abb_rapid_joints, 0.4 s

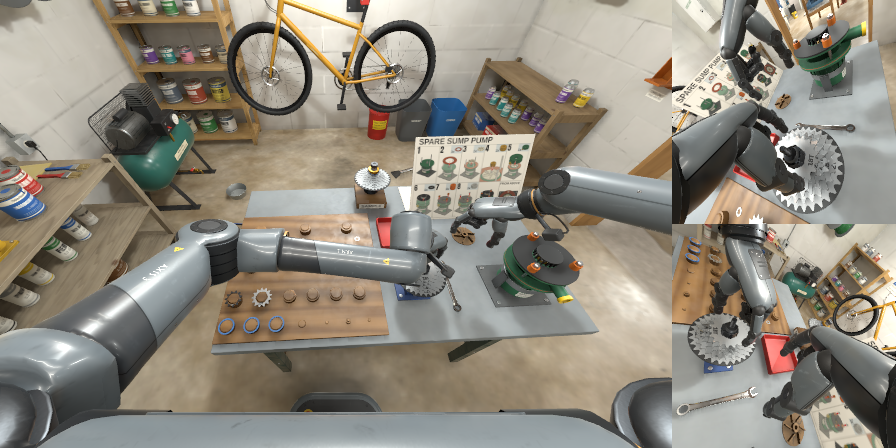R joints 58 100 -78 112 123 -36 -46, 504 -358 208, 0 -1 -100, 61 80 -1, 50, tips 16 1 124, 28 91 125, 6 44 75, -13 40 66. L joints 63 12 -82 94 34 -58 58, 450 -235 158, -5 -4 -100, -68 73 1, 47, tips 17 -3 124, 27 -89 125, 6 -44 75, -13 -40 66. Torso joints 797. Base. Head 0 50. Camera 127 -1 707, 64 0 -77, 0 -100 0
T_ROB_R: MoveAbsJ [58.4,100.0,-77.6,112.2,123.2,-35.9,-46.3], vmax, fine, tool0;
T_ROB_R: g_MoveTo 49.9;
T_ROB_R: Set_thumb [16.4,1.2,123.9];
T_ROB_R: Set_index [27.6,91.2,125.1];
T_ROB_R: Set_middle [5.6,44.0,74.7];
T_ROB_R: Set_ring [-13.1,40.3,66.4];
T_ROB_L: MoveAbsJ [63.0,12.3,-82.2,93.7,33.8,-58.1,58.0], vmax, fine, tool0;
T_ROB_L: g_MoveTo 47.1;
T_ROB_L: Set_thumb [16.9,-3.1,123.8];
T_ROB_L: Set_index [27.4,-89.3,125.0];
T_ROB_L: Set_middle [5.6,-44.0,74.7];
T_ROB_L: Set_ring [-13.1,-40.2,66.3];
Set_torso [797.2];
Set_base [0.0,0.0,0.0];
Set_head [-0.1,50.4];

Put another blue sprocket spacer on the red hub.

T_ROB_R: g_MoveTo 49.7;
T_ROB_R: Set_thumb [16.6,1.9,123.9];
T_ROB_R: Set_index [27.5,91.4,125.1];
T_ROB_R: Set_middle [5.6,44.0,74.8];
T_ROB_R: Set_ring [-13.2,40.3,66.5];
T_ROB_L: MoveAbsJ [65.8,13.6,-78.4,97.6,37.7,-62.7,57.0], vmax, fine, tool0;
T_ROB_L: Set_thumb [16.8,-3.2,123.8];
T_ROB_L: Set_index [27.5,-89.4,125.0];
T_ROB_L: Set_middle [5.6,-44.0,74.8];
T_ROB_L: Set_ring [-13.3,-40.2,66.4];
Set_head [-0.2,50.4];
